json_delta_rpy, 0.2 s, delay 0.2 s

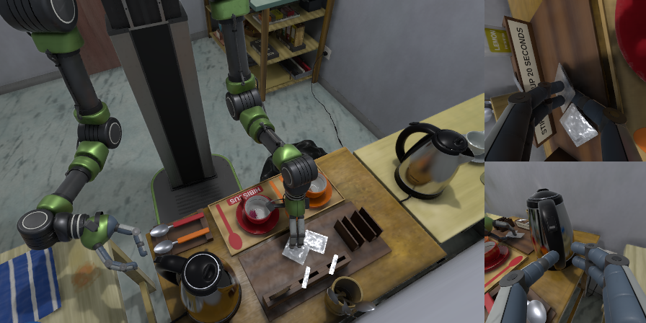R 553 -190 170, 73 61 -30, 64 -77 0, 18, tips 0 -18 145, 12 17 147, -12 17 146. L 606 227 35, 67 -22 -70, -67 22 -71, 4, tips 0 13 145, 12 -10 146, -12 -7 146. Base. Camera 871 -9 865, -58 18 -80, 33 94 -3

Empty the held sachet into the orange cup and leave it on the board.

{"right": {"position": {"x": -0.3, "y": 0.6, "z": 0.3}}, "left": {"grip": 0.02, "thumb": {"thumb_x": 0.0, "thumb_y": 4.9, "thumb_z": 1.8}, "index": {"index_x": 0.0, "index_y": -2.3, "index_z": 1.0}, "middle": {"middle_x": 0.0, "middle_y": -4.9, "middle_z": 1.9}}}
